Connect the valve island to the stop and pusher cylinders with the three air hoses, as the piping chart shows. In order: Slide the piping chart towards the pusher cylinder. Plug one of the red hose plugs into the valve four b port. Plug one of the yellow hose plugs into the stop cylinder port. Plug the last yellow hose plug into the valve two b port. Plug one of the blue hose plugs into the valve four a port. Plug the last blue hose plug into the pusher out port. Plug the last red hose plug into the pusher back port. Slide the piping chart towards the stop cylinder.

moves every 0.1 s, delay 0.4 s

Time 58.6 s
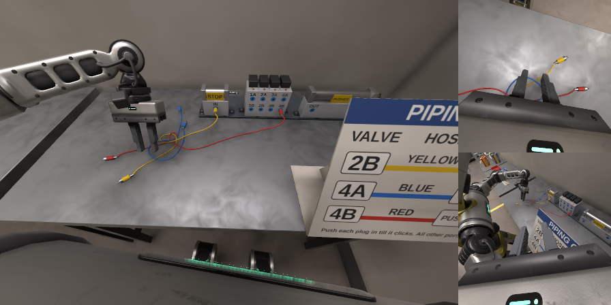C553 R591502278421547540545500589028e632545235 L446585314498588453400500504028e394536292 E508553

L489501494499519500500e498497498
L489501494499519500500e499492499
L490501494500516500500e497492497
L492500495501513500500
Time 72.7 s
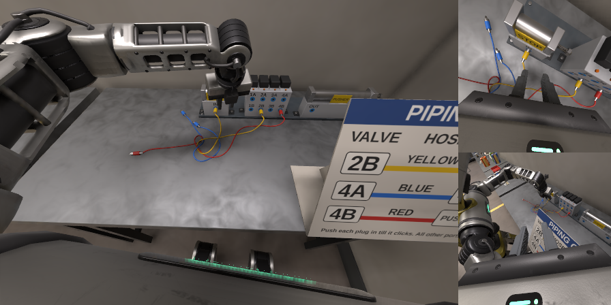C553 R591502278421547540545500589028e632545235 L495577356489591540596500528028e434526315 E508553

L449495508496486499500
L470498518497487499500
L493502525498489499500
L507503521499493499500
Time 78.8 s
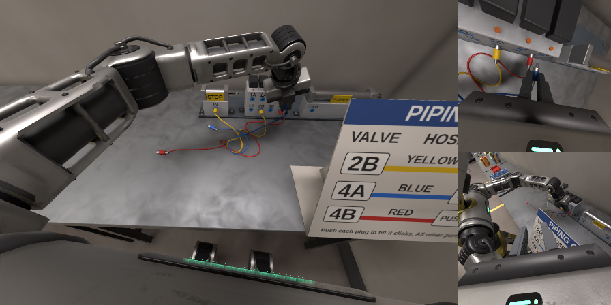C553 R591502278421547540545500589028e632545235 L549580358533589531594466499011e463534315 E508553

L501500508
L500500508
L500500510
L500500512
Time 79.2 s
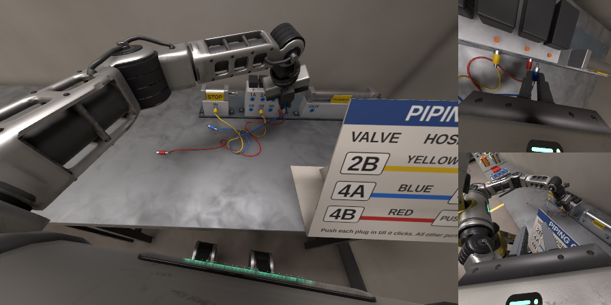C553 R591502278421547540545500589028e632545235 L549580361533589531594466499011e465534315 E508553

L500500513
L500500514
hold
L500500510
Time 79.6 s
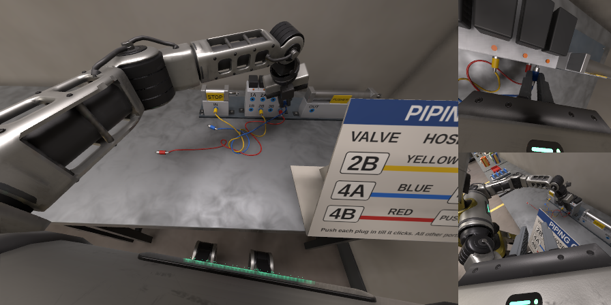C553 R591502278421547540545500589028e632545235 L549580363533590530594466499011e467534315 E508553

hold
hold
L500500506
L500500503
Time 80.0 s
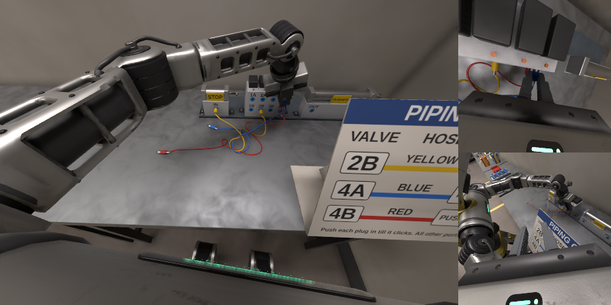C553 R591502278421547540545500589028e632545236 L549580365532590529594466499011e468534315 E508553

L500500501
L500500499
hold
hold
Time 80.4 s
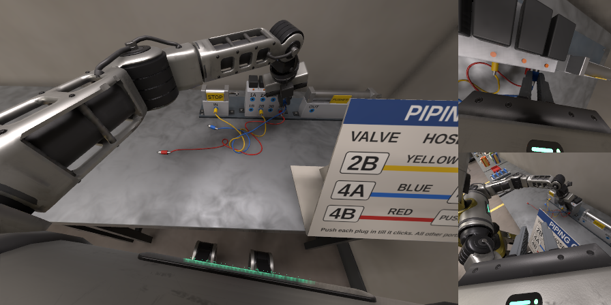C553 R591502278421547540545500589028e632545235 L549580365532590529594466499011e468534315 E508553

L500499499500500500513
hold
hold
hold
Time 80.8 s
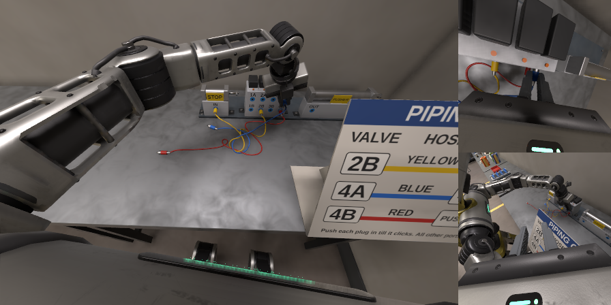C553 R591502278421547540545500589028e632545235 L549580364533589531594466499011e467534315 E508553

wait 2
L496489493
L490480486
L479481484501495502500
L470490485503490504504
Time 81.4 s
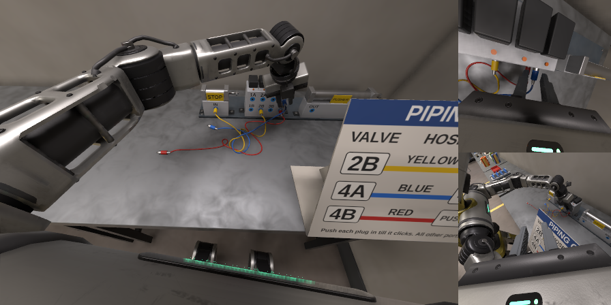C553 R591502278421547540545500589028e632545235 L549580364533589531594466499024e466533315 E508553

L465499488504486506500
L463506490504484508500
L462509492504484508500
L462510492504484509500
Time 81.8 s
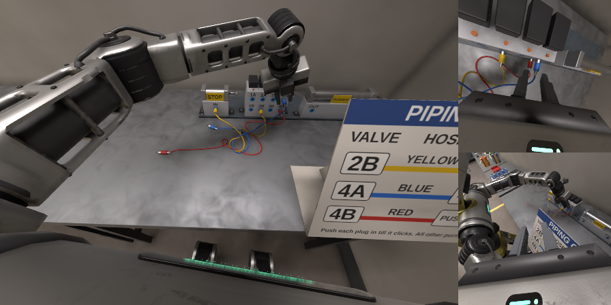C553 R591502278421547540545500589028e632545235 L544574359531589532594467501024e460530316 E508553

L461510491504483509500
L462510491503483509500
L461510491502484509500
L461510490502484510500
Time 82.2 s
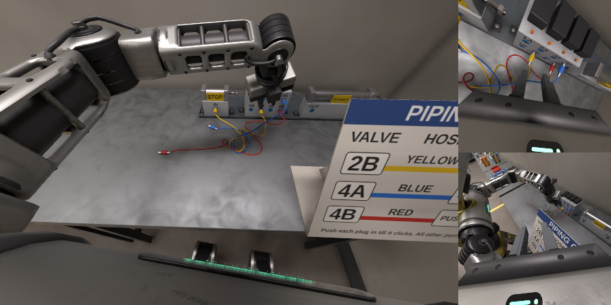C553 R591502278421547540545500589028e632545235 L529575354514589543595475520028e450528317 E508553

L461509489502484510500e493499500
L462509489501484509500e493497499
L466508490500486508500e493494499
L472507492500489507500e497491500
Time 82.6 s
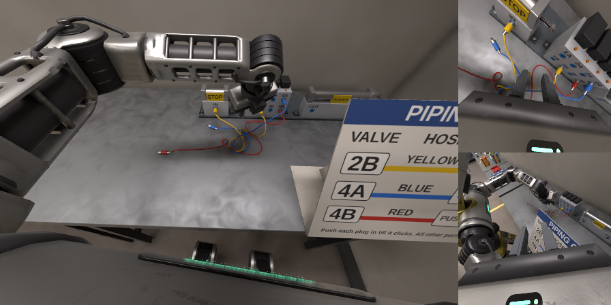C553 R591502278421547540545500589028e632545235 L513579350492587548590486542028e446528317 E508553

L481503494500492505500e499490499
L489502497500495503500e502492500
L495503498e503495500
L498500500500499501500e503492500
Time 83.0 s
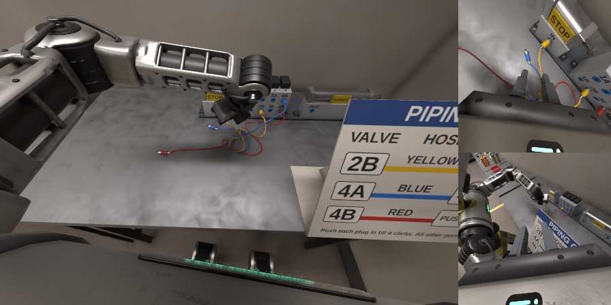C553 R591501278421547540545500589028e632545235 L497582345470584545579496561028e442526317 E508553

Le502496500
hold
hold
hold
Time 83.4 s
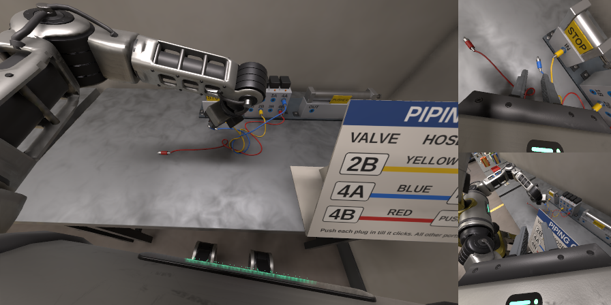C553 R591502278421547540545500589028e632546235 L491585344462582543574500567028e442523316 E508553

L497508504500499500500
L493516509500498500500
L490520511
L491519511
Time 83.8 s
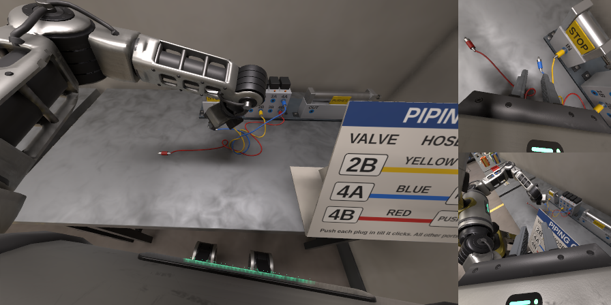C553 R591503278421547540545500589028e631546236 L491585344461582542574500568028e442523316 E508553

L497515512
L501511513
L501510512
L499510509
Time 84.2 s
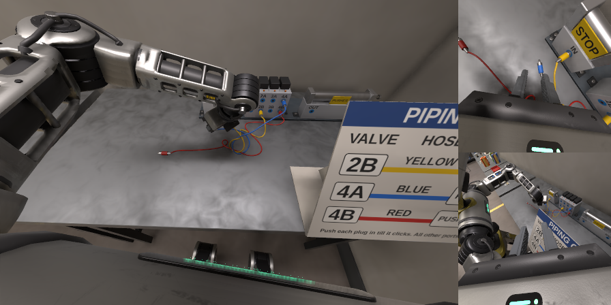C553 R591503278421547540545500589028e631546236 L488592347460582542572500569028e441526316 E508553

L498509506
L497508505
L497506504
L498504502
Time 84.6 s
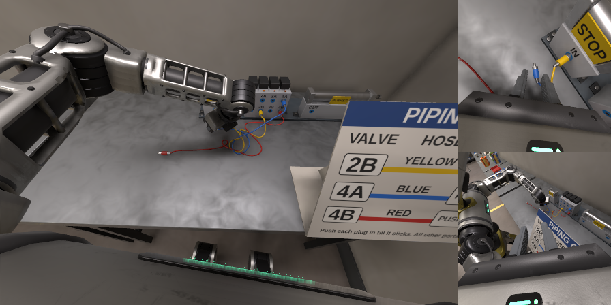C553 R591503278421547540545500589028e631546236 L487596352460582541572500569028e442529317 E508553

hold
hold
L500500500500500500472
hold
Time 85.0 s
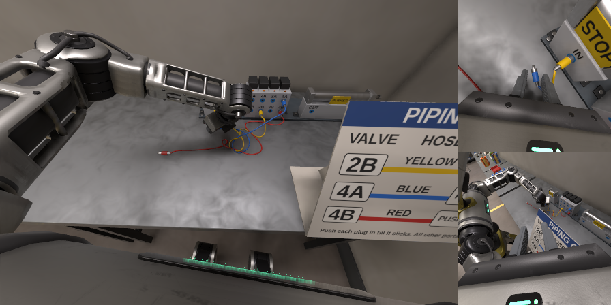C553 R591503278421547540545500589028e631546236 L486600354460582542573500569028e442531317 E508553

hold
hold
hold
hold
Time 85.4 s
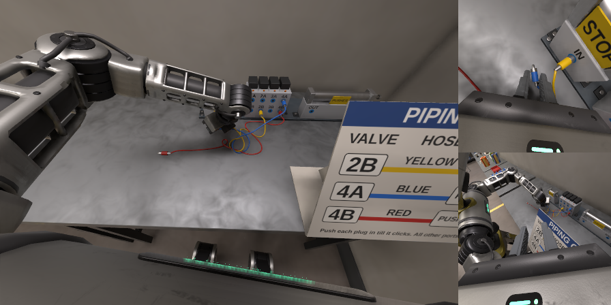C553 R591503278421547540545500589028e631546236 L486600354460582542573500569012e442531317 E508553

L500489499
L500478495500501499500
L500473487502505497500
L500475478504509495500
L502477473505512494500
L503480471505513493500
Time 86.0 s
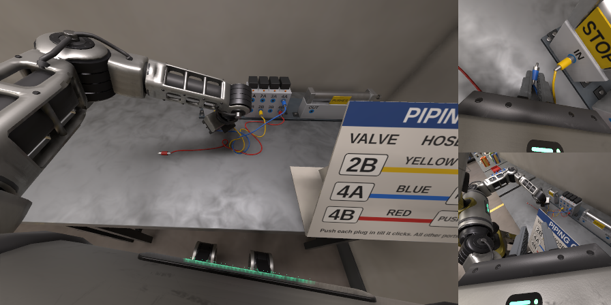C553 R591503278421547540545500589028e631546235 L486599354460582542573500569012e441530316 E508553

L502484472504512493500e479488494
L502486475503511494500
L501489480502509495500
L501493486502506497500
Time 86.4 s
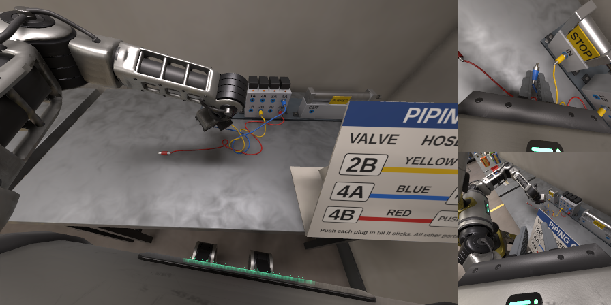C553 R591503278421547540545500589028e632546236 L487588346471582550580492559012e433524315 E508553

L501496493501503498500
hold
L500500500
hold
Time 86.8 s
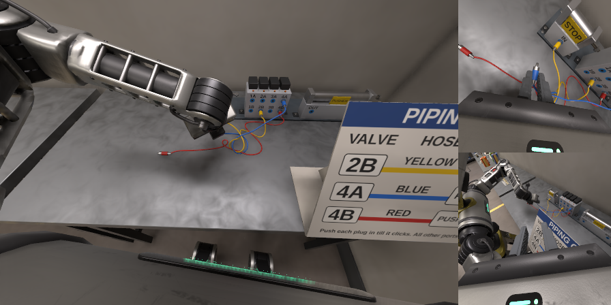C553 R591503278421547540545500589028e631547236 L488582336486581558587482546012e425520312 E508553

hold
B500500493
B500500478
B500500459
R501500499 L502500499 B500500446
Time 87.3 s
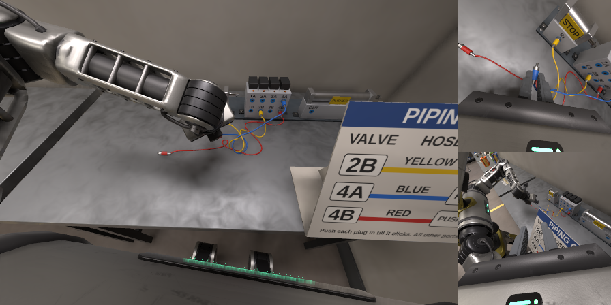C553 R591503278421547540545500589028e631547236 L488581333491580559588479542012e424520312 E508553

R501500499 B500500441
B500500445
B500500456
B500500474
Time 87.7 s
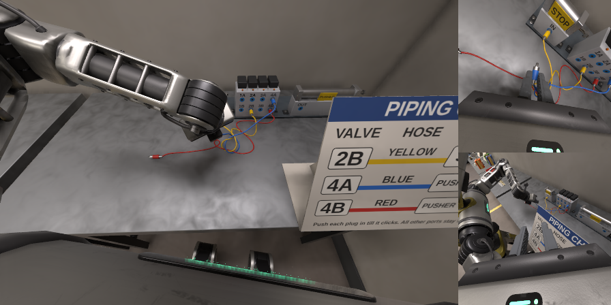C553 R591503278421547540545500589028e631547238 L488581333491580559588479542012e422520310 E508553

L499500501
R499500501 L498500501
R499500501
hold
